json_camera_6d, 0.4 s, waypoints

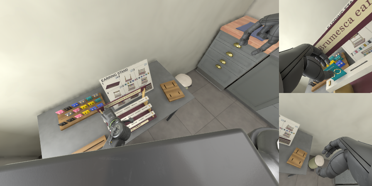R 352 -147 326, 0 51 86, -15 -85 50, 36, tips 13 15 104, 20 63 105, 5 63 105, -9 34 56, -18 32 50. L -182 128 630, -32 22 92, 56 83 -1, 19, tips 13 -24 105, 20 -55 105, 5 -55 105, -9 -34 52, -18 -33 47. Base. Camera 1575, 0 -51 -86
{"right": {"position": [0.352, -0.147, 0.326], "rotation": [-0.989, 0.123, -0.078, -0.145, -0.851, 0.505], "gripper": 0.036, "thumb": [0.013, 0.015, 0.104], "index": [0.020, 0.063, 0.105], "middle": [0.005, 0.063, 0.105], "ring": [-0.009, 0.034, 0.056], "little": [-0.018, 0.032, 0.050]}, "left": {"position": [-0.182, 0.128, 0.630], "rotation": [0.769, -0.509, 0.386, 0.556, 0.831, -0.010], "gripper": 0.019, "thumb": [0.013, -0.024, 0.105], "index": [0.020, -0.055, 0.105], "middle": [0.005, -0.055, 0.105], "ring": [-0.009, -0.034, 0.052], "little": [-0.018, -0.033, 0.047]}, "base": [0.000, 0.000, 0.000]}

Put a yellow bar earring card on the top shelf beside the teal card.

{"right": {"position": [0.352, -0.147, 0.326], "rotation": [-0.989, 0.122, -0.078, -0.145, -0.851, 0.505], "gripper": 0.036, "thumb": [0.013, 0.014, 0.104], "index": [0.020, 0.064, 0.105], "middle": [0.005, 0.063, 0.105], "ring": [-0.008, 0.034, 0.055], "little": [-0.017, 0.032, 0.049]}, "left": {"position": [-0.189, 0.095, 0.581], "rotation": [0.771, -0.511, 0.379, 0.529, 0.846, 0.063], "gripper": 0.019, "thumb": [0.013, -0.024, 0.104], "index": [0.020, -0.055, 0.105], "middle": [0.005, -0.055, 0.106], "ring": [-0.009, -0.034, 0.055], "little": [-0.018, -0.033, 0.049]}, "base": [0.000, 0.000, 0.000]}
